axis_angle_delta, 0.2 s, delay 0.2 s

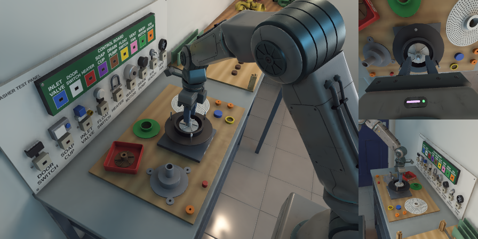R 547 -187 973, 0 0 -100, 11 -99 0, 37. Base. Camera 275 358 1527, 36 -63 -69, -85 -53 4

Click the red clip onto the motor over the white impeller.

position: -4.3 4.1 1.2; rotation: -0.62 -0.38 0.68 0.1
base: 0.0 0.0 0.0
